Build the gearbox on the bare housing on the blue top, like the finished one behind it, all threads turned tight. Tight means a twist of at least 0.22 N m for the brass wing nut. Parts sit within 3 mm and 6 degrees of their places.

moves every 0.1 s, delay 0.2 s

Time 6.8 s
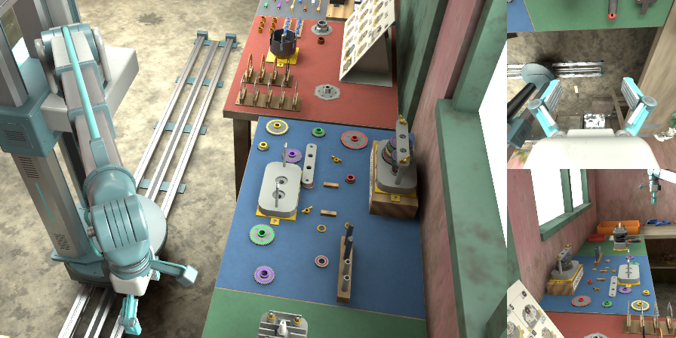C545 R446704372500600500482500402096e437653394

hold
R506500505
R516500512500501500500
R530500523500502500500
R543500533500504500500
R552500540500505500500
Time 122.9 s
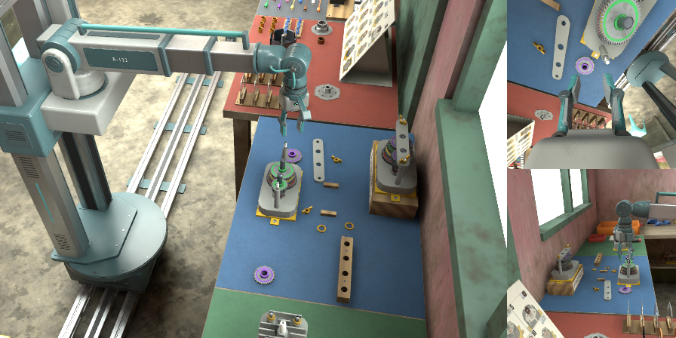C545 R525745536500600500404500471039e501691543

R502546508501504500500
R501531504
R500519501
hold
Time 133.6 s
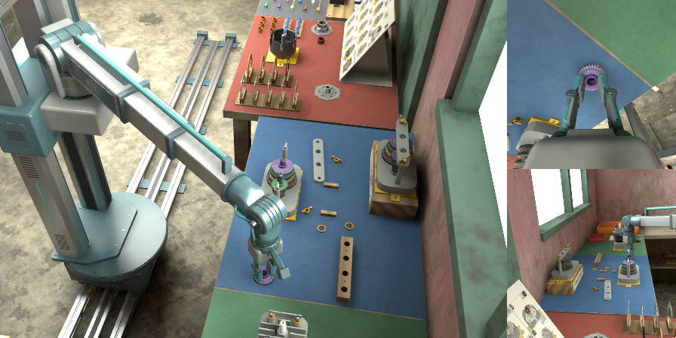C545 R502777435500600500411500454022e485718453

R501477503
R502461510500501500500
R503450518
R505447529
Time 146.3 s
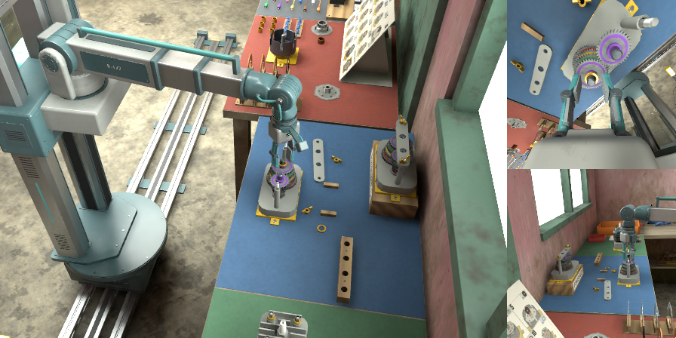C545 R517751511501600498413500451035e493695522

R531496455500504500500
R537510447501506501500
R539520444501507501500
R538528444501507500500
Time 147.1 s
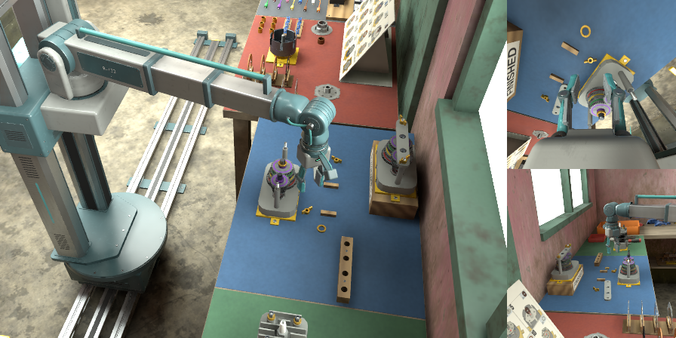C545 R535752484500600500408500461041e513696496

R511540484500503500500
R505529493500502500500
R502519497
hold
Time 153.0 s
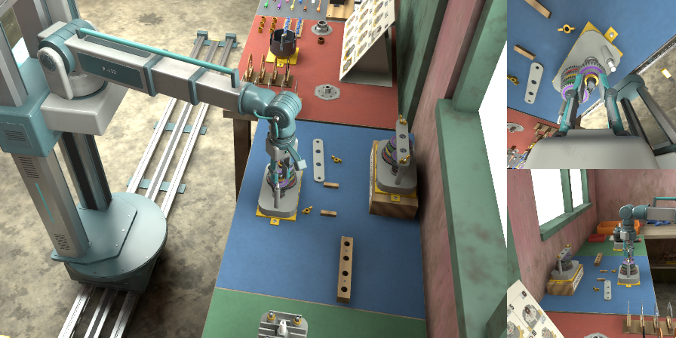C545 R514753497500600500413500451025e492697509

R501479501
R506471506500503500500
R512469514500505500500
R522477525500509500500
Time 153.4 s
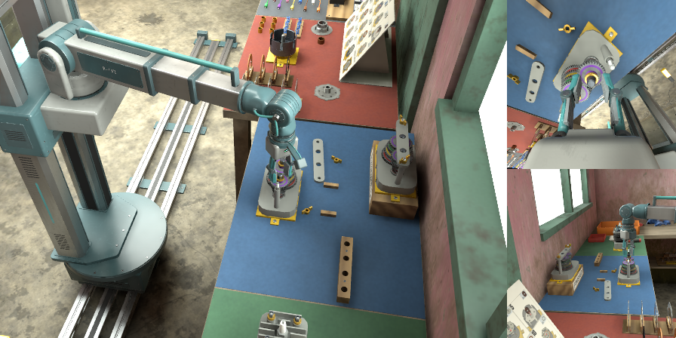C545 R514751497500600500413500451035e492695509

R531486536500512500513
R538499544500516500500
R542508548500518500500
R542516548500519500500
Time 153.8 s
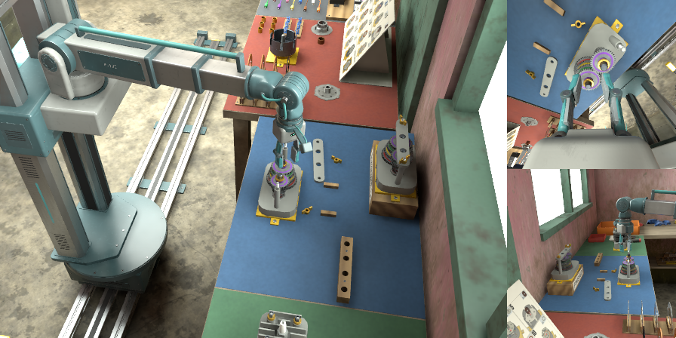C545 R520743503500600500409500459035e498688514

R541522547500520500500
R539530545500520500500
R536537541500520500500
R529545533501518500500
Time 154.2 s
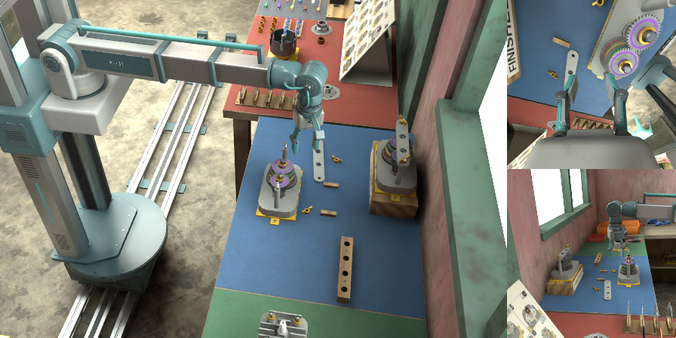C545 R534746519500600500402500479048e511691527

R522548525501515499500
R513544516501511499500
R507536509500508499500
R503524504
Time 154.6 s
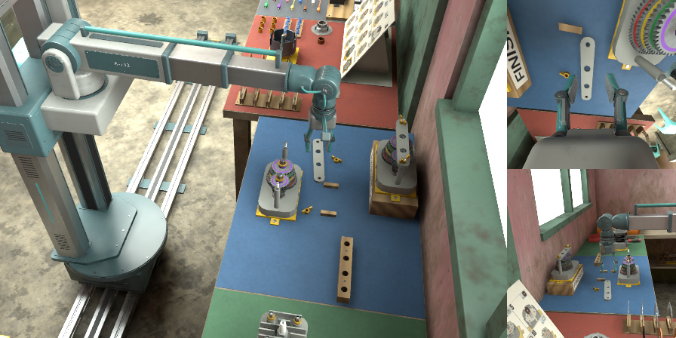C545 R545760531499600500400499500048e521703537

R501516502
R501507500500501500500
R500503500
hold
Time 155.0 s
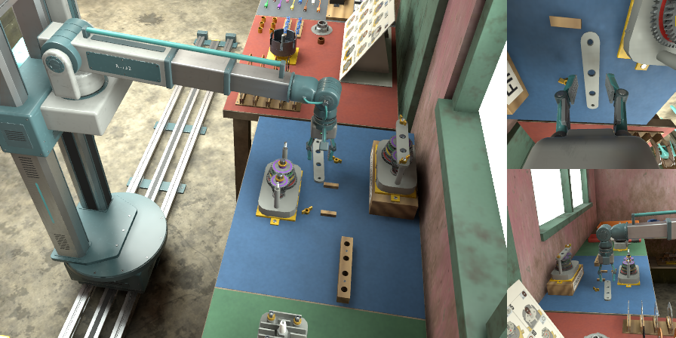C545 R547770533500600500400500507048e523712539

hold
R500506500
R500513500
R500518500
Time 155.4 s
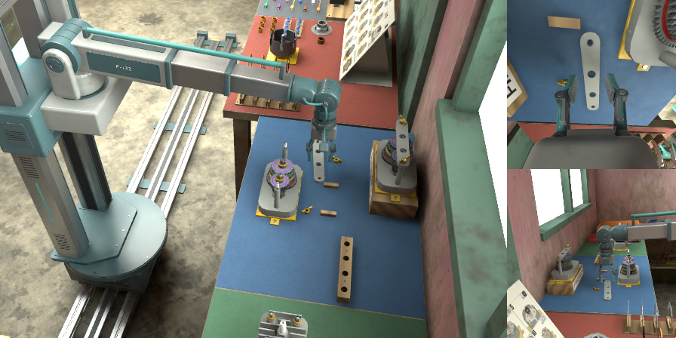C545 R547771533500600500400500508048e523712539

R500518500
R500515500
R500511500
R500507500
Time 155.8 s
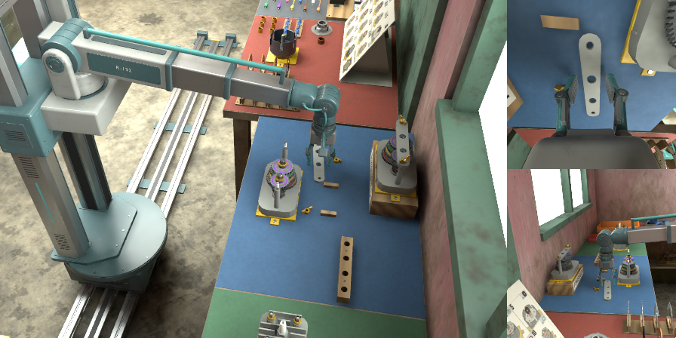C545 R547776533500600500400500508048e523716539

R500504500500500500470
hold
hold
hold
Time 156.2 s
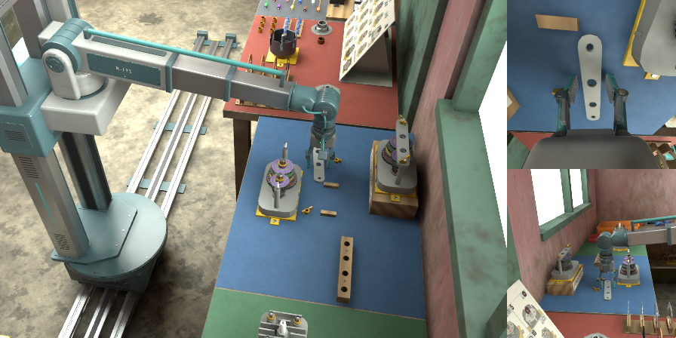C545 R547778533500600500400500508048e523719539

hold
hold
hold
hold
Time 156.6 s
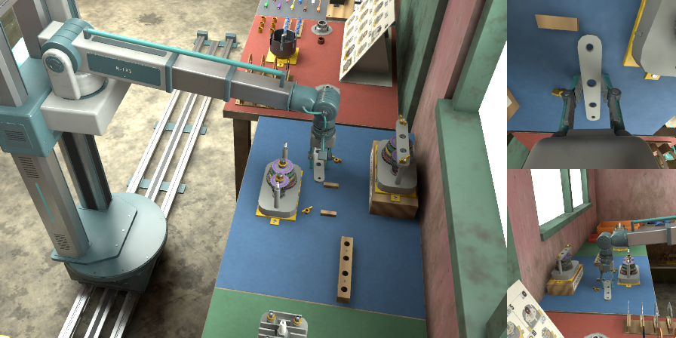C545 R547779533500600500400500508032e523719539

R500489500500498500500
R500476500500493500500
R500462500500480500500
R499455500500466500500
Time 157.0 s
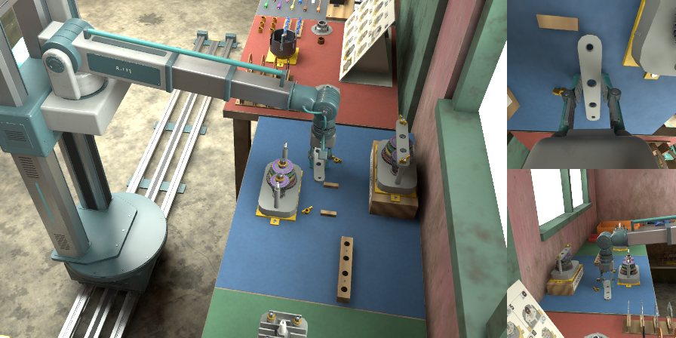C545 R547777533500600500400500507032e523719539

R499454500500456500500
R498456499500452500500
R497460498500451500500
R496463497500450500500
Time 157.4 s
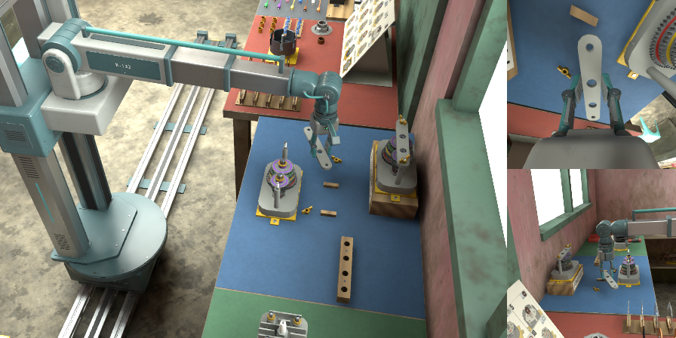C545 R547763533500600500405500470032e522707539

R494467496500450500500
R493469495500450501500
R491471493500450501500
R489472491500450500500
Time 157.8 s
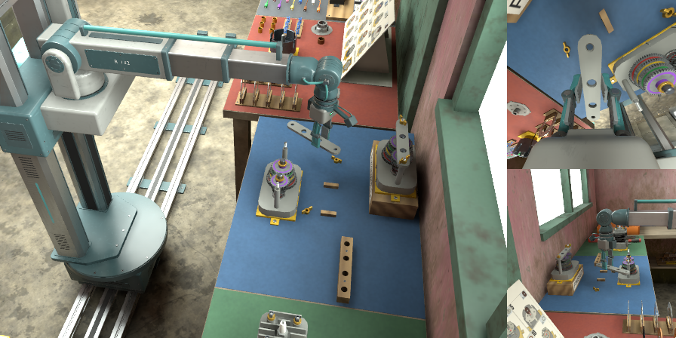C545 R545751532500600500436500423032e521696538

R486474489500450500500
R483477488500450500500
R480481486500450500500
R478485484500450500500
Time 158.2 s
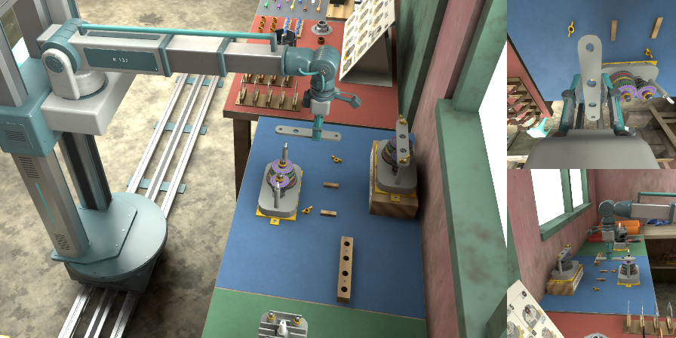C545 R541742529500600500487500401032e518688536

R476489482500450500500
R474494481500450501500
R472498480500450501500
R471500479500450500500
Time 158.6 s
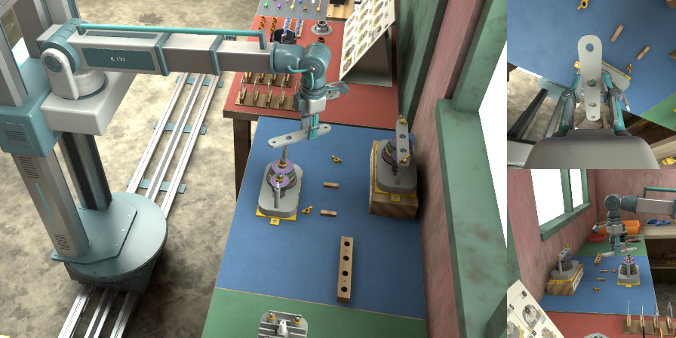C545 R534737524501600500543500410032e511683532

R469503477500452500500
R469506478499454500500
R473511480499461500500
R479514485499469500500
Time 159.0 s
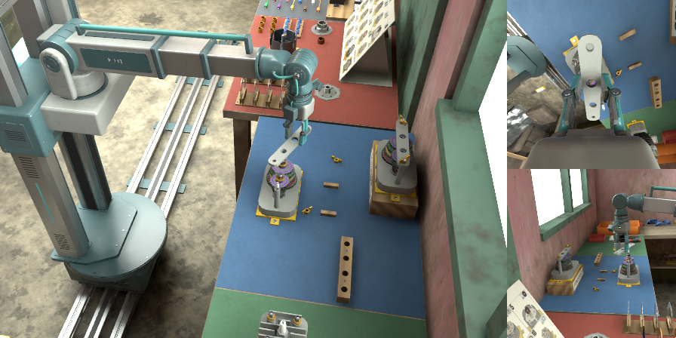C545 R524737517500600501584500446032e502683526

R487514490500479500500
R493511495500487501500
R498506499
hold
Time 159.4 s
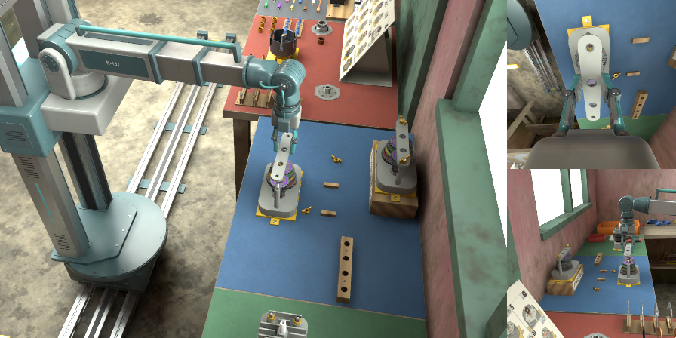C545 R517742512500600500597500478032e495687522

R500501500
hold
hold
R500500500500500499500
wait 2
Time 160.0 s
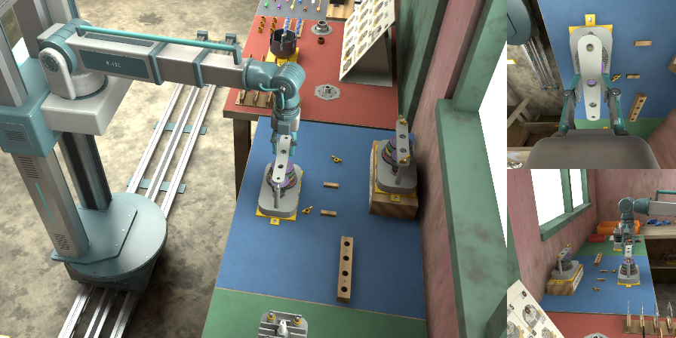C545 R517743512499600500598501481032e495689522

hold
R500504500499500500500
R500508501
R500510501
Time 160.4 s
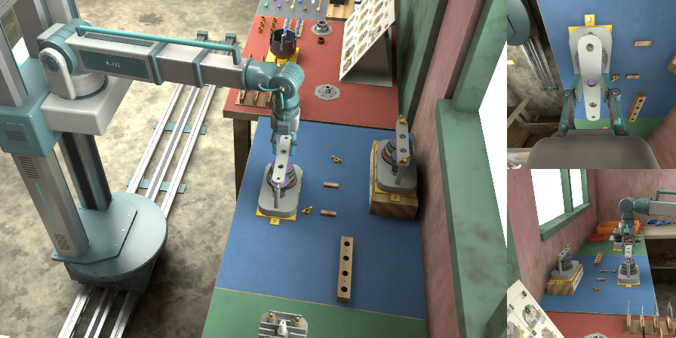C545 R517743512500600500598500481032e494689522

R500510501
R500511500
R500512500
R500513500
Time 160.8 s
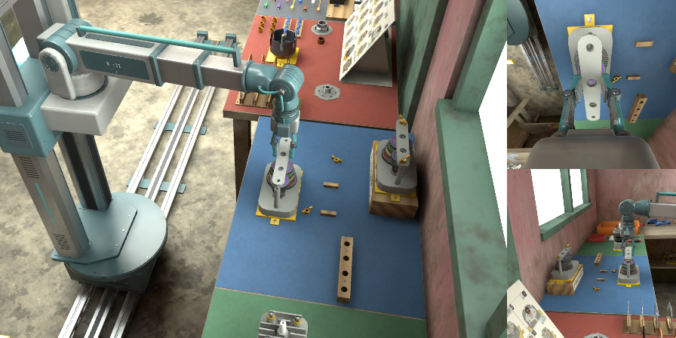C545 R517746512500600499598500481032e494691522

R500512500
R500510500
R500508500
R500505500
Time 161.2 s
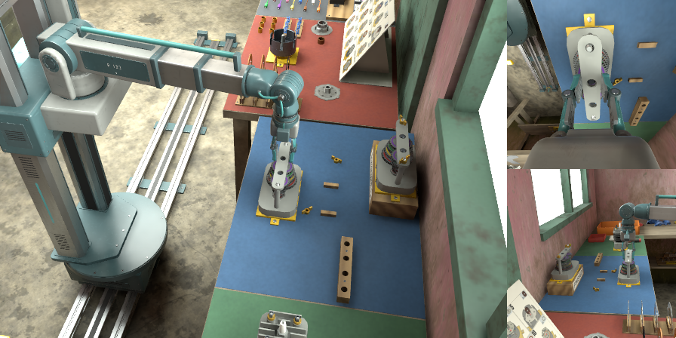C545 R517750512500600499598500481032e494695523

hold
hold
R500500500
hold
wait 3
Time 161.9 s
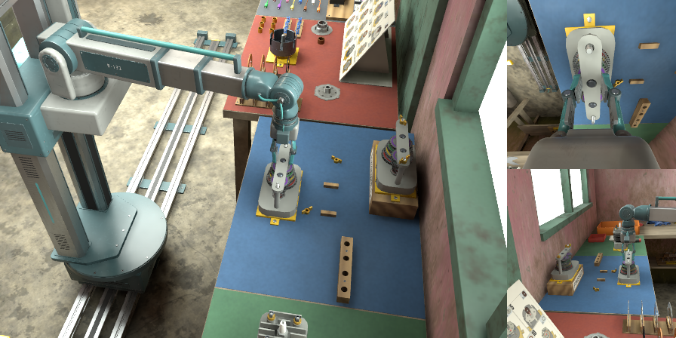C545 R517752512500600499598500481032e494696523

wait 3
R500501500500500500510
R500502500
hold
R500500500
R500490500
R501479500500499500500
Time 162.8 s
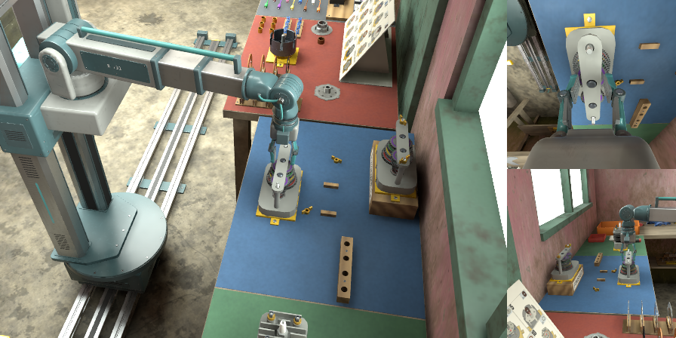C545 R517752512500600499598500481042e494696523

R505469503500496500500
R511468507500492500500
R524476515500486500500
R536489522500480500490
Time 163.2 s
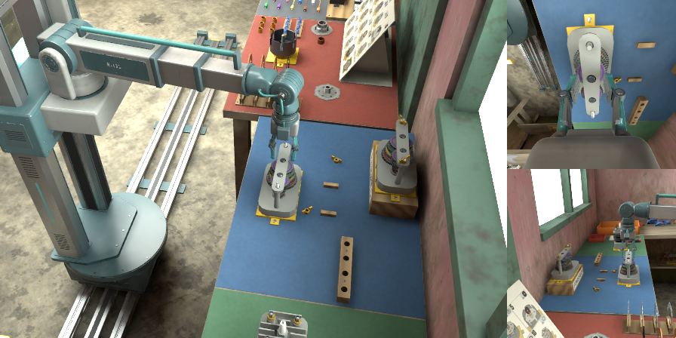C545 R517747512500600499598500483042e494692523

R547503528500473500500
R552513531500468500500
R554520533500463500500
R554525533500461500500
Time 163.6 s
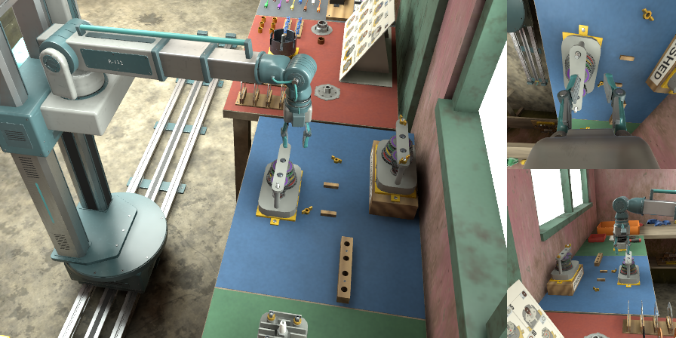C545 R527741518500600499600500503041e504687527

R552530532501461500500
R550534530501462500500
R545539528501465500500
R539541524500470500500
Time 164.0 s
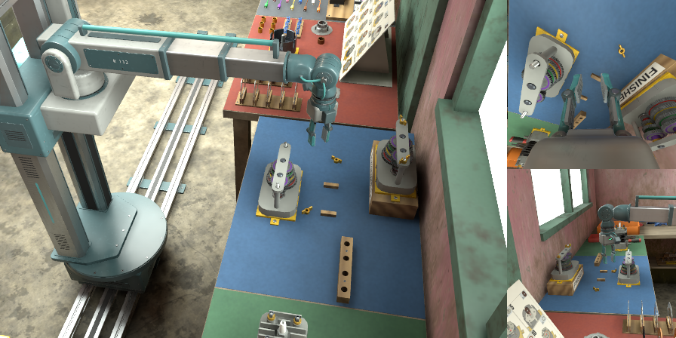C545 R545749529500600499590500544032e521693536

R528539517500477500500
R517533510500484500500
R508524505500491500500
R503515502500495499500
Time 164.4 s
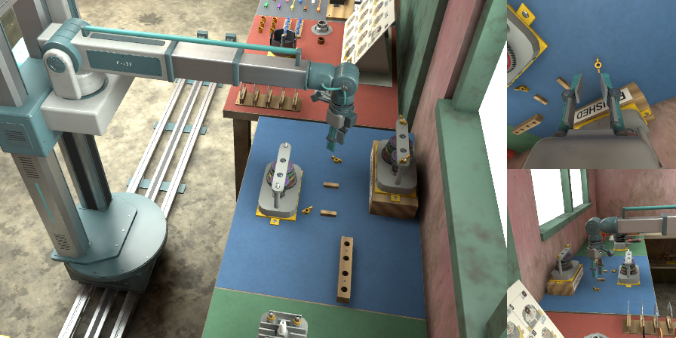C545 R559762537500600500568500573032e535705542

R501508501
hold
hold
hold
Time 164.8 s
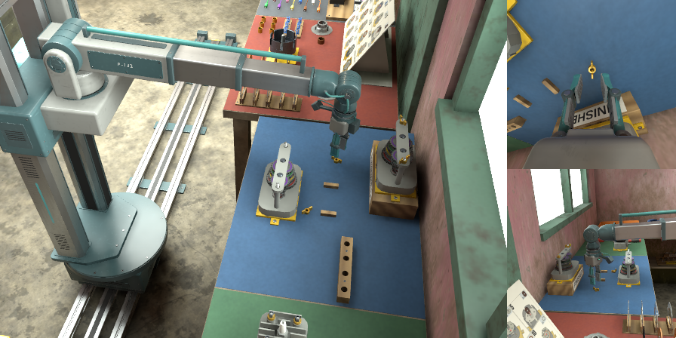C545 R561768538500600500562500579032e537710543

R500507500
R500515500
R500521500
R500522501
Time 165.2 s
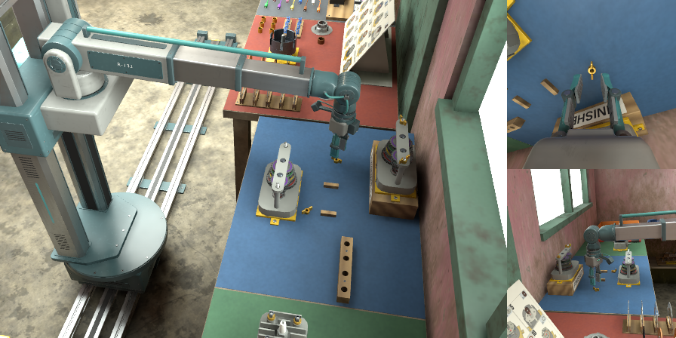C545 R561769538500600500562500579032e536711543

R500518501
R500514500
R500508500
R500505500500500500474
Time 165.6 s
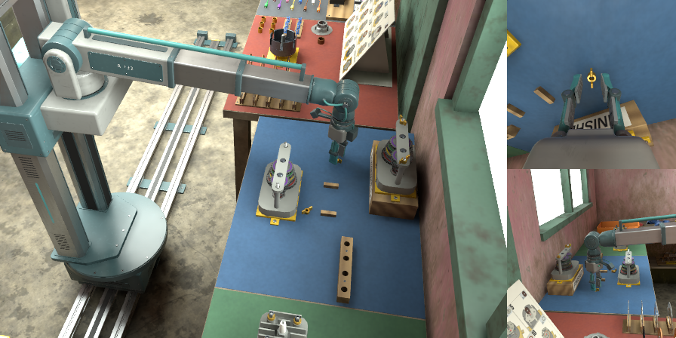C545 R561776538500600500562500579032e537717543

hold
R500501500
hold
hold
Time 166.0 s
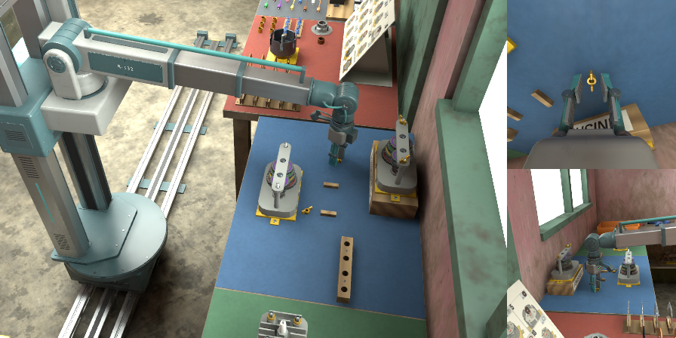C545 R561778538500600500562500579029e537719543

hold
hold
hold
R499489500
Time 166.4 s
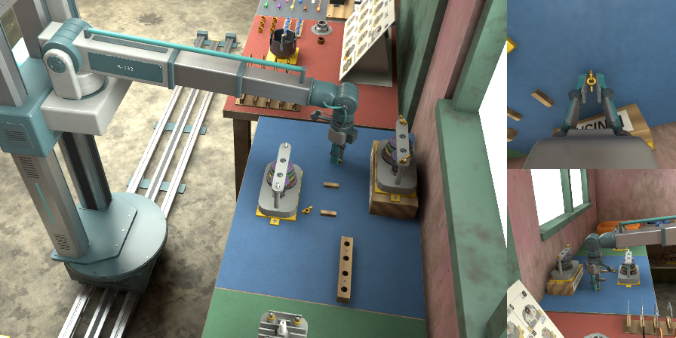C545 R561778538500600500562500579015e537719543

R496477499500499500500
R487462496500498500500
R478452492
R467449489500497500500
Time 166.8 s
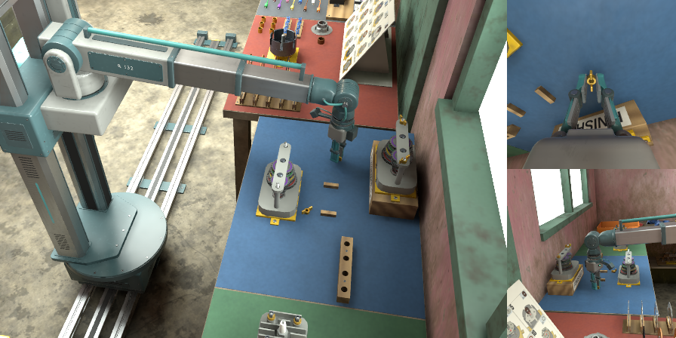C545 R561774538500600500561500579015e536716543

R461449487500496500500
R455452486500496500500
R452455484500496501500
R449457483500496501500
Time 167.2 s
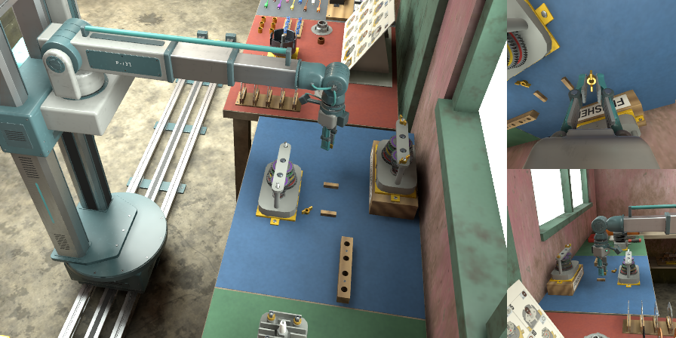C545 R550757535501600500558500581015e527702541

R448461483500496501500
R449467483500496500500
R452476484
R462490487500498500500
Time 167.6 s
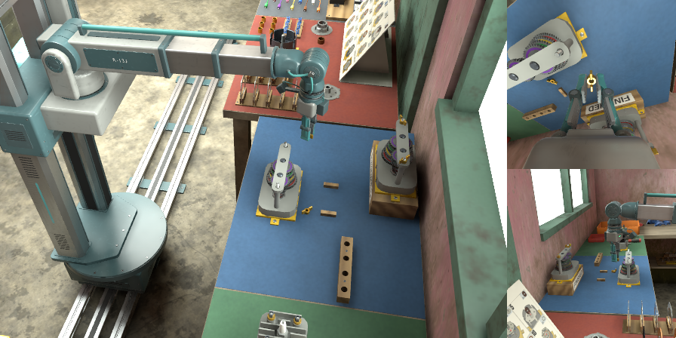C545 R533743529500600500555500584015e511690537

R472503491
R484509495500499501500
R493510497
hold
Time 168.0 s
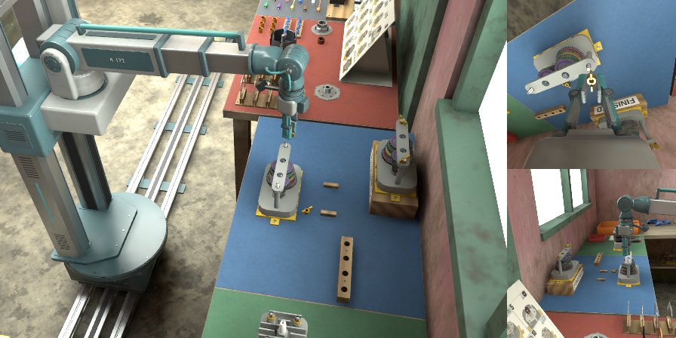C545 R521740525501600500553500585015e498686534

R500503499
R500501500
hold
hold
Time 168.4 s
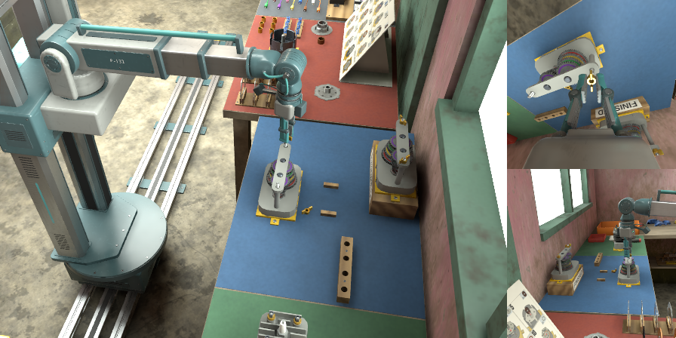C545 R520742525500600500552500585015e496688533

R500504501
R500508501
R500511501
R500511500
R500511500
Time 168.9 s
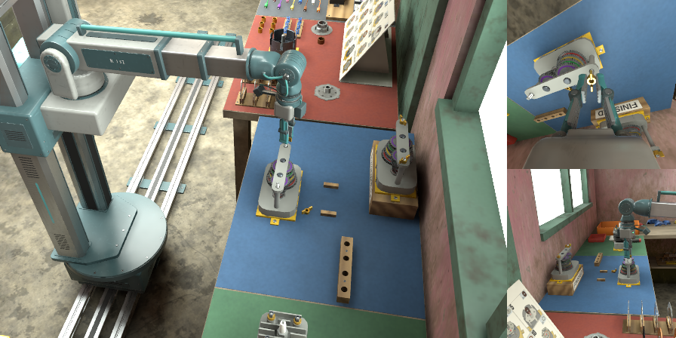C545 R520743525500600500552500585015e496689533

R500510500
R500509500
hold
R500503500
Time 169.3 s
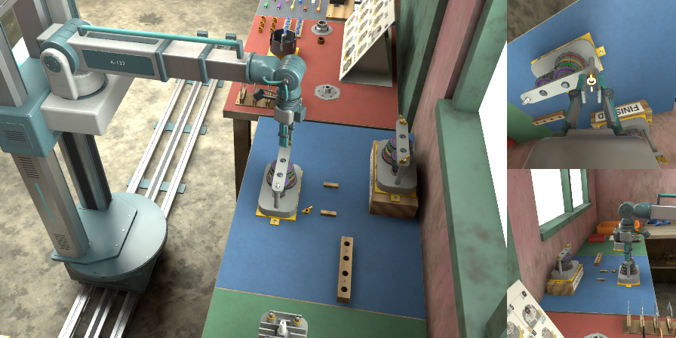C545 R520747525500600500552500585015e496692533

hold
hold
R500500500
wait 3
R500501500500525500500
R500502499500550500500
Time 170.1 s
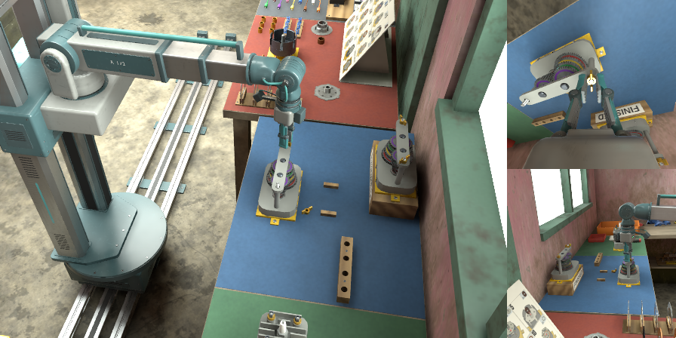C545 R520748525500600500552500585015e496693534

R500502499500570500500
R501502499500577500500
R501502499500579500500
R501502499500579500500
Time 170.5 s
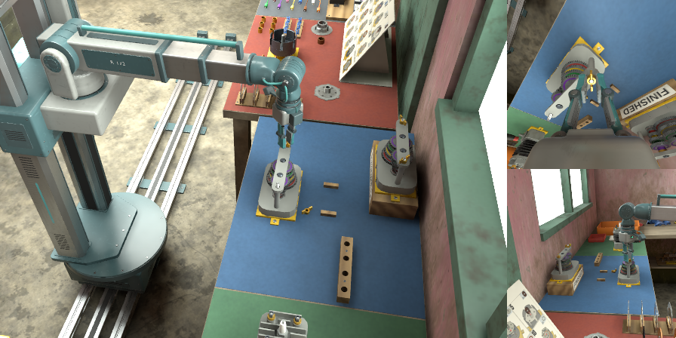C545 R520748525500600500588500547015e496693533

R501502499500579500500
R501502499500580500500
R501502498500580500500
R501502498500580500500
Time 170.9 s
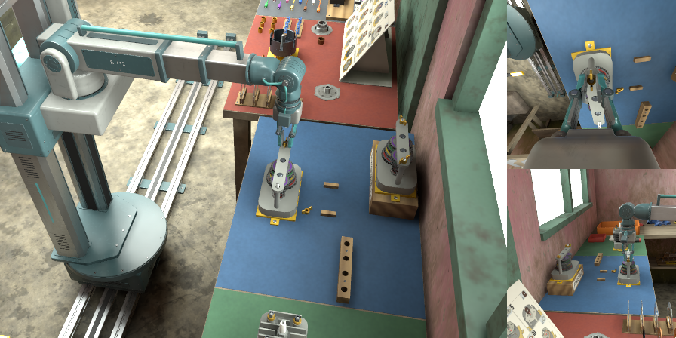C545 R519748525500600500592500461015e496693533

R501502498500580500500
R501502498500580500500
R501502498500580500500
R500502498499579500500
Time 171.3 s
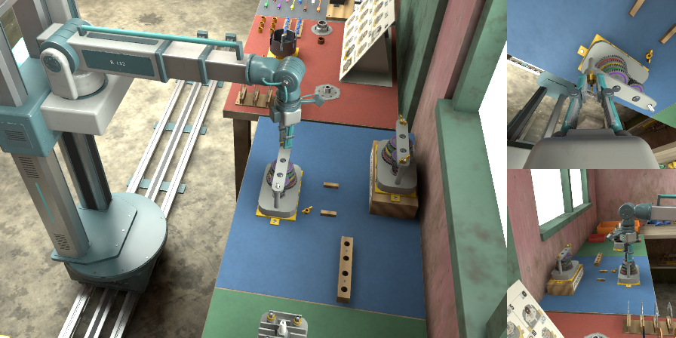C545 R519748525500600500526500404015e496693533

R500502498499579500500
R500502498500580500500
R500501498500580500500
R500501498500580501500
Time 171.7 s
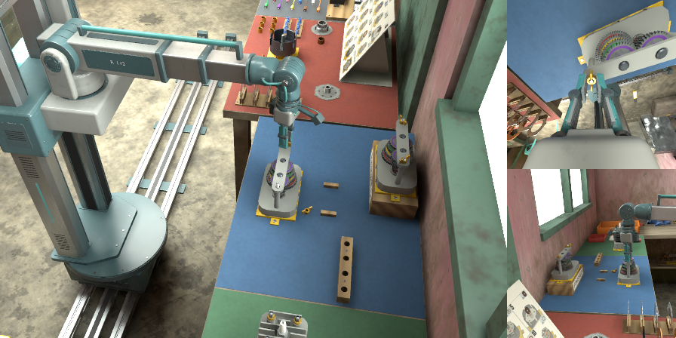C545 R519748525500600500441500419015e496693533

R500501498500580501500
R500501498500580501500
R500501498499580501500
R500501499499580501500
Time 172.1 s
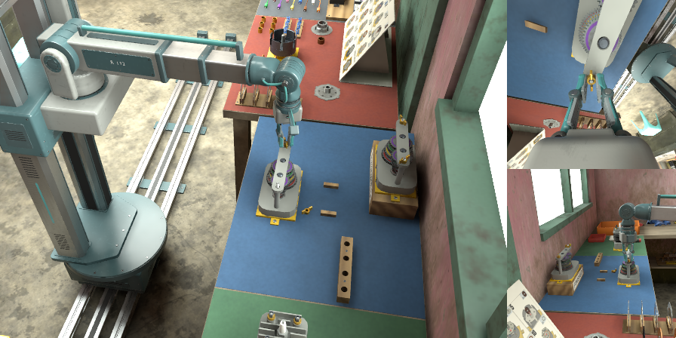C545 R519748525500600501400500496015e496693533

R500501499499580501500
R500501499499579500500
R500501499500579500500
R500501499500575500500
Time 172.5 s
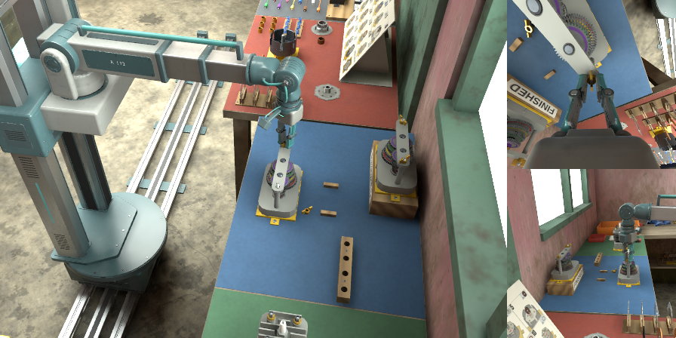C545 R520748525500600500435500576015e496693533

R500500499500555500500
R500500499500531500527
hold
hold
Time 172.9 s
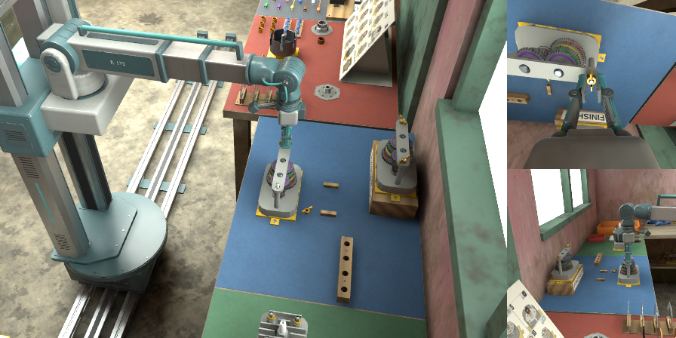C545 R520748525500600500505500600015e496693533

hold
hold
hold
hold
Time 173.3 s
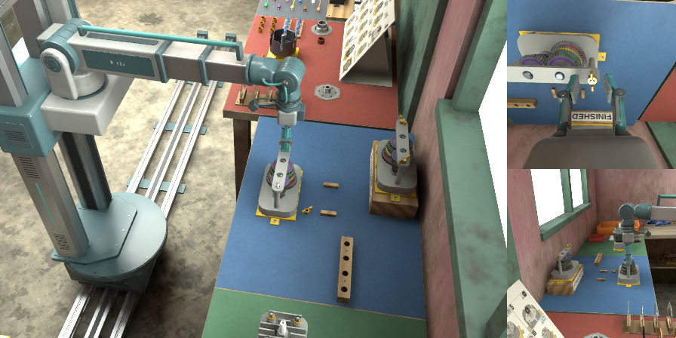C545 R520748525500600500511500599042e496693533

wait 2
R500501500500475500500
R500501500500450500500
R500500499500431500500
R500500499500424500500
R500500499500422500500
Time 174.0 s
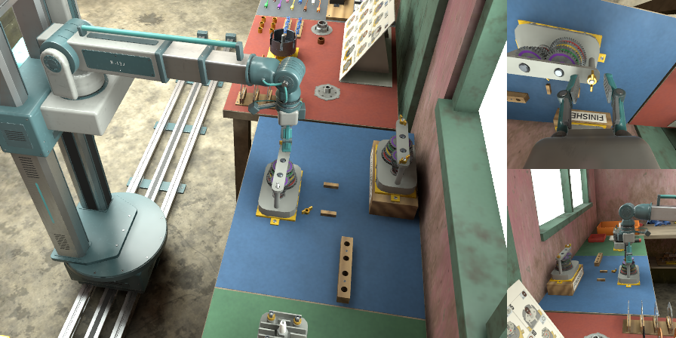C545 R520748525500600500489500599042e496693533

R500500500500421500500
R500500500500421500500
R500500500500421500500
R500500500500421500500
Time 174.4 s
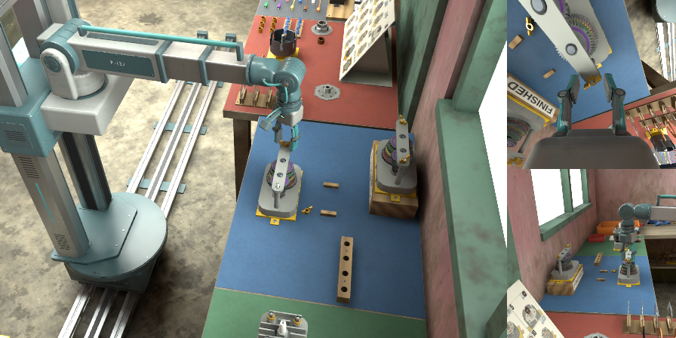C545 R520748525500600500417500556042e496693533

R500500500500420500500
R500500500500420500500
R500500500500420500500
R500500500500421500500
